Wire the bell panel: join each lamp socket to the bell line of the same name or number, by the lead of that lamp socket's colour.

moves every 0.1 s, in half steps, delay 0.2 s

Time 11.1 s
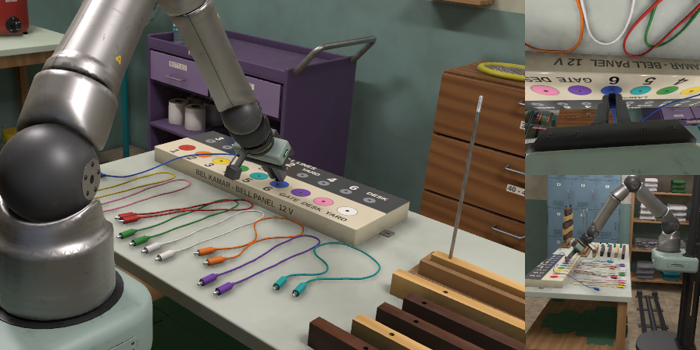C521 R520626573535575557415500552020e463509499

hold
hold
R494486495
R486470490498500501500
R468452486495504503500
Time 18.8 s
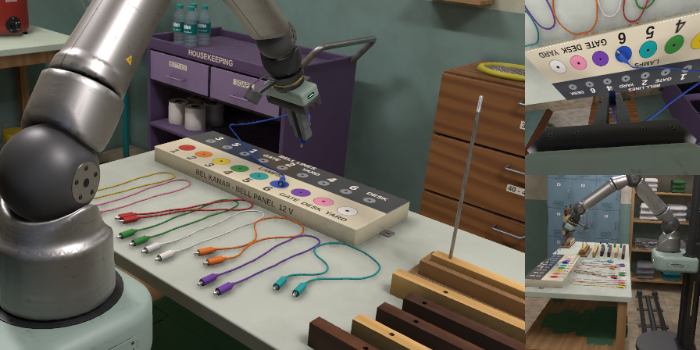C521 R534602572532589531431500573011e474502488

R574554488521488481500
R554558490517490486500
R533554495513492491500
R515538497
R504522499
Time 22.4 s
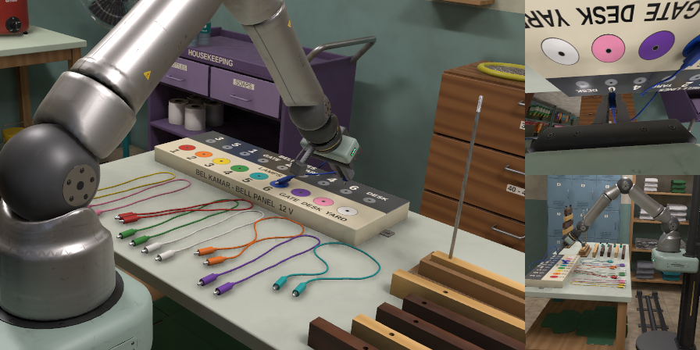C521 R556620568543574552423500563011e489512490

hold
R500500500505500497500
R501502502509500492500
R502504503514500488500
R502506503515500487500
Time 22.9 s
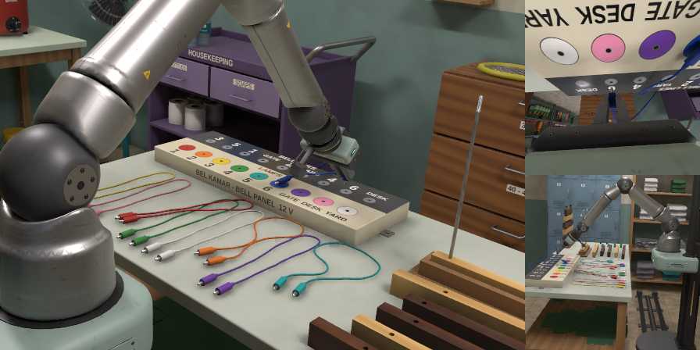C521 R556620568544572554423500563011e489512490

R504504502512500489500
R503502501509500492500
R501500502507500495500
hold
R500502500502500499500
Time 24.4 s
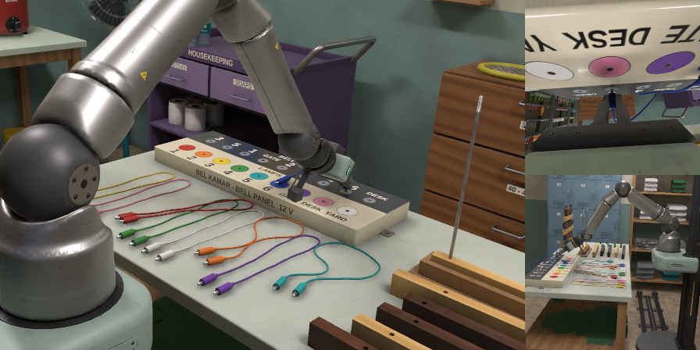C521 R556626569551560562423500563011e485518497

hold
hold
R500504500
R500500500498500501510
R500500500498500501508
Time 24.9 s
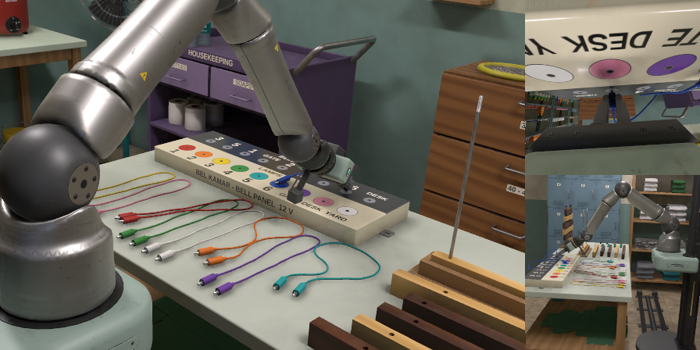C521 R556626569551560562423500564011e485518498

hold
hold
hold
R501496502
R502494503
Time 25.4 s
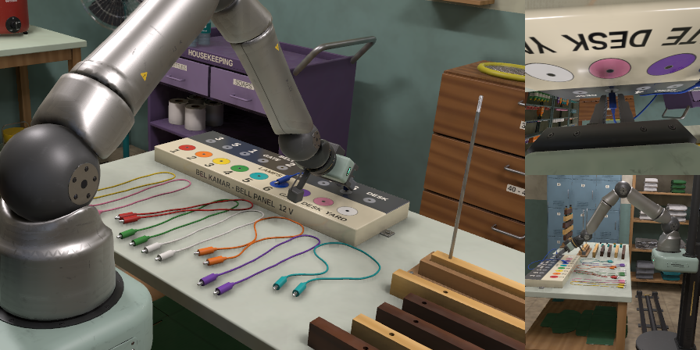C521 R556626569551560561423500563019e485518497

hold
hold
R500500500500500500481
hold
hold
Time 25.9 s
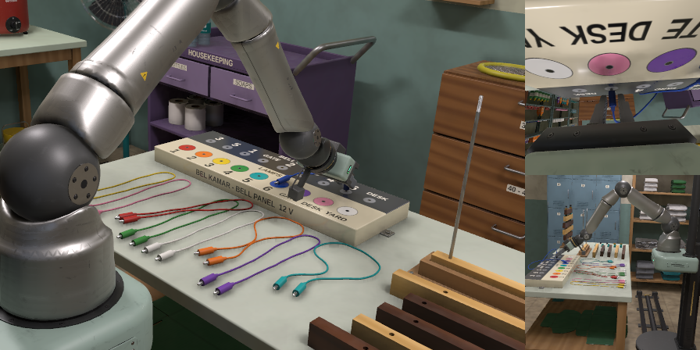C521 R557625569551561561423500563019e485518497

hold
hold
hold
R500510500
R499518498
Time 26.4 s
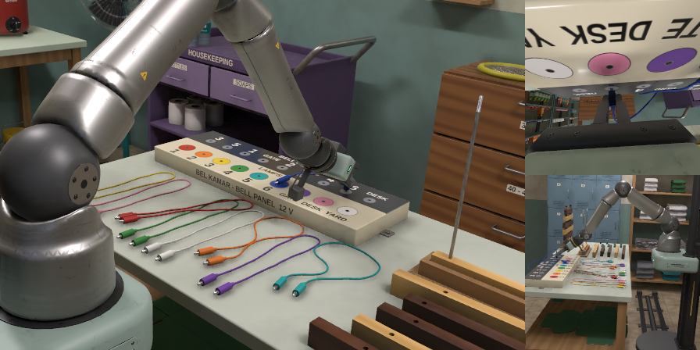C521 R557625569551561561423500564011e485518497

R499524498
R499528498
R499526498
R499530498
R499532498
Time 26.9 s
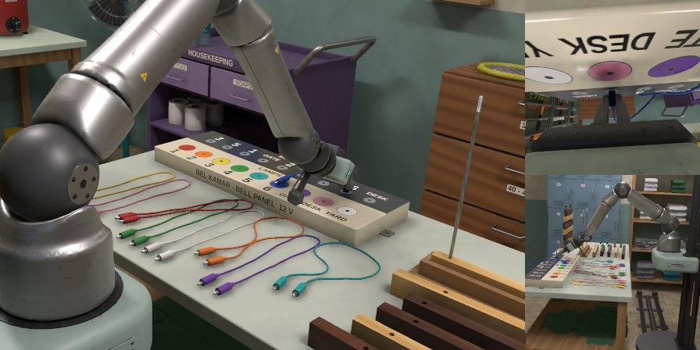C521 R557627569551559563423500564011e485519498

hold
R500516500
R500500500
R500496500
hold
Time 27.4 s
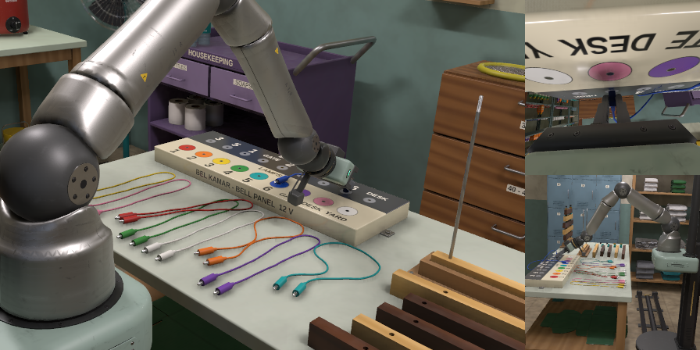C521 R557627569551559562423500564011e485519498

hold
R500500500
R500502500502500499514
hold
hold
hold
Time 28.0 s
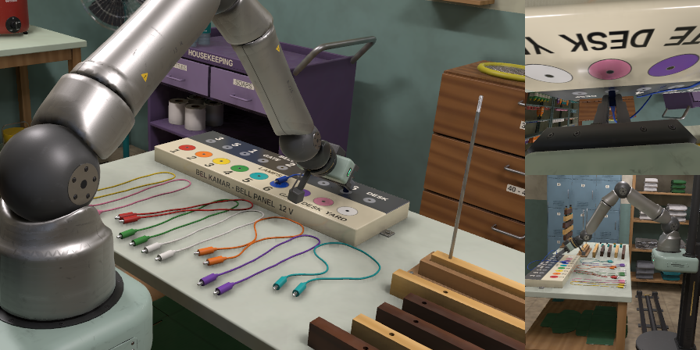C521 R557627569551560562423500564017e486519498

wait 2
R494490495
R488474489498500501500
R478452481495500503500
R469440480493500507500
R463436482486502512500
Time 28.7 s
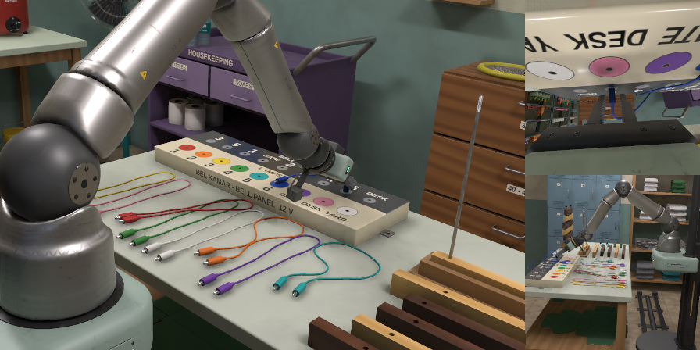C521 R555624568551560561423500564025e484516496

R460440488478502518500
R456442499476502521500
R456446503474502523500
R450456512471502522500
R446466520473502521500
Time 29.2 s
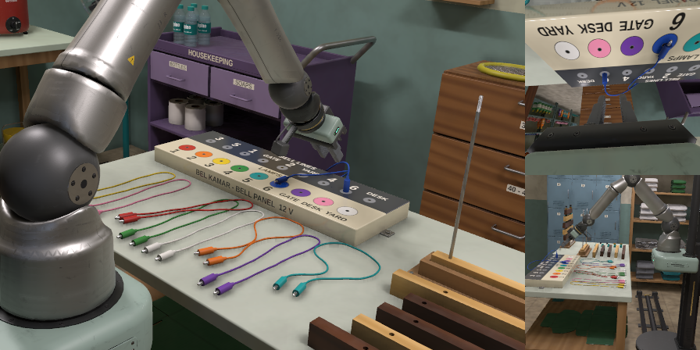C521 R545607565543575551424500564025e478501485

R443482530474502523500
R447502532474502523500
R452526533474502523500
R458544531474502523500
R471558525474502523500
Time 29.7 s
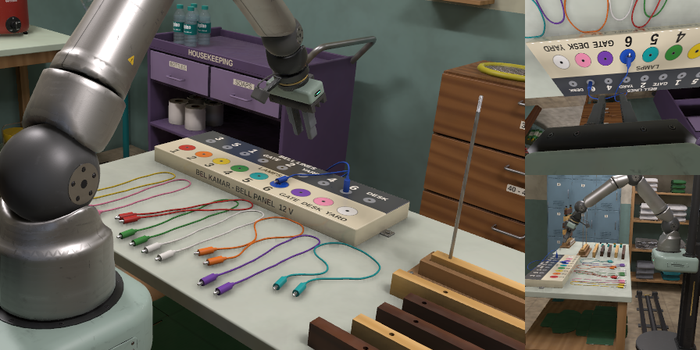C521 R531600571526592529425500566025e476501486

R481564518474502523500
R491566511478502520500
R493562507483502517500
R495546503488502511500
R498528501
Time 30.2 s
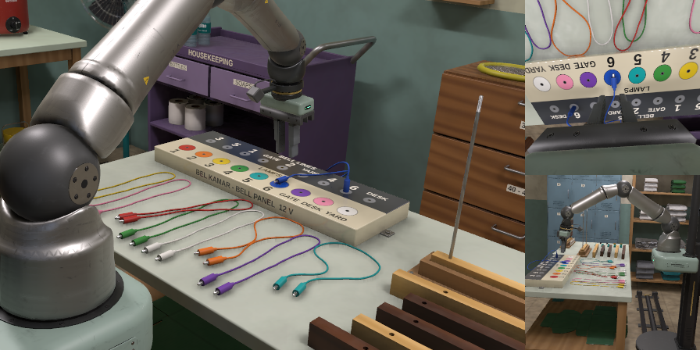C521 R523615577505600506426500567025e483519499

R500512500498500501500
hold
hold
hold
R498510497
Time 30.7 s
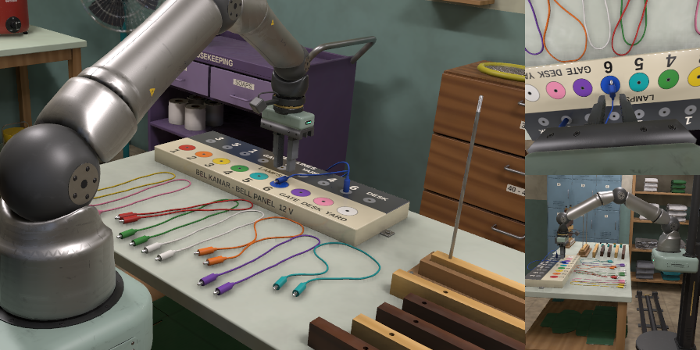C521 R523622577500600500426500568025e485527503

R495520493
R495528493
R497532495
R497526499
R498514501
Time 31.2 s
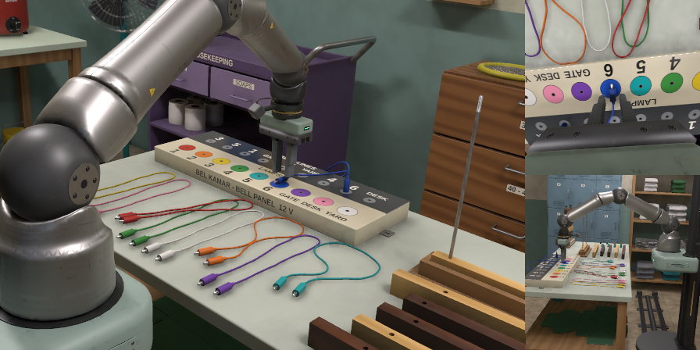C521 R522626576500600500426500568025e486528503

R500504500
hold
R500498500500500500475
hold
R500500500
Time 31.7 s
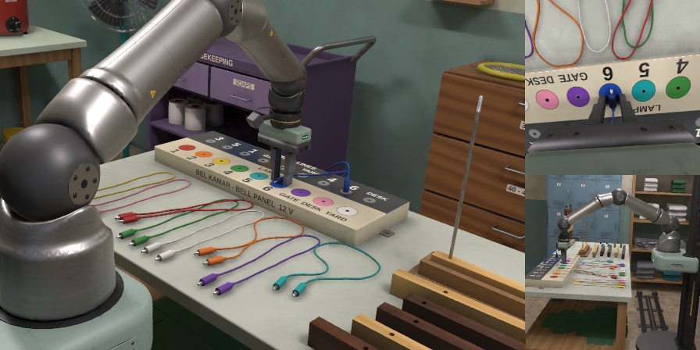C521 R522630576500600500426500568025e486529504

hold
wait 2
R499484498
R498466497
R495440489
R490422478
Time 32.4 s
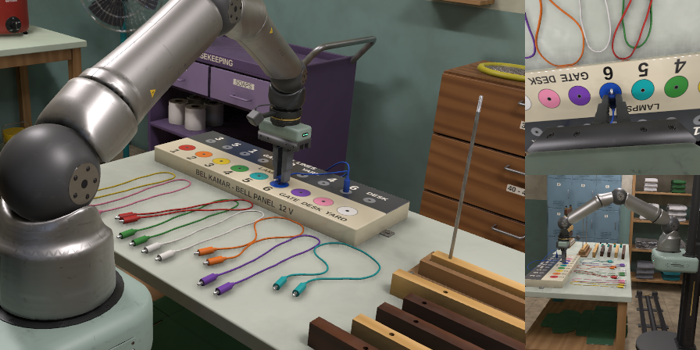C521 R521627576500600500426500568011e486528504

R483414461
R477422445
R470440431e481420438
R464458420
R462482412
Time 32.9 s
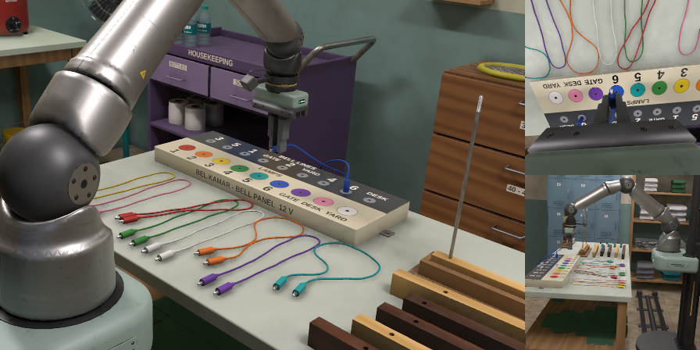C521 R517607566501600500426500567011e481511494

R458502410
R459524412500498500500
R464542416
R467558423
R471568433
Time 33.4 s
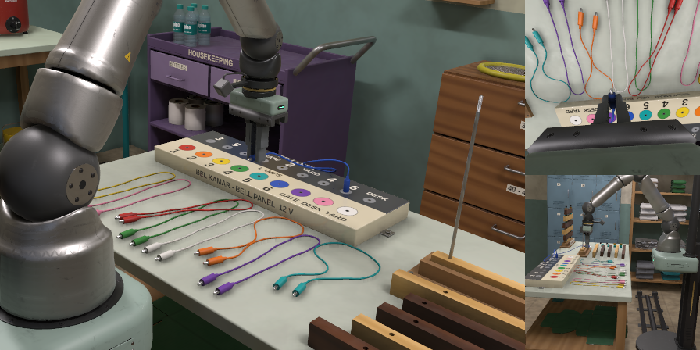C521 R506607542501600500426500567011e475494478

R475580447
R482584459
R488580472
R492570481500498500500
R496554491
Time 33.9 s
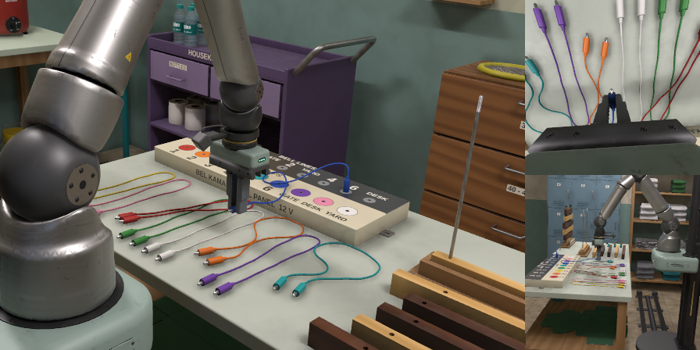C521 R499627527501600500426501567011e475494478

R498536497
R499522498
R500512500500500500514
R500504500
hold
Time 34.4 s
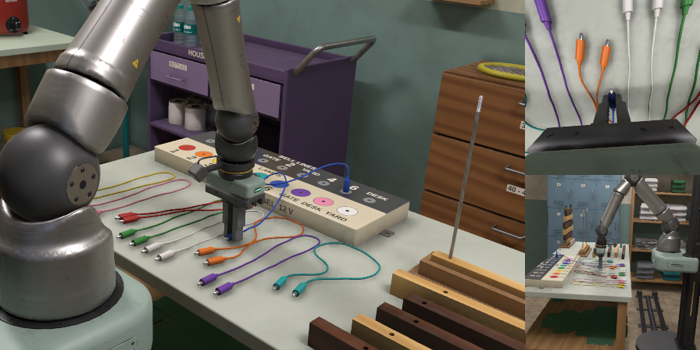C521 R498639525501600500425501566011e478501485

hold
hold
hold
R500500500495500506500
R500498500490500510497
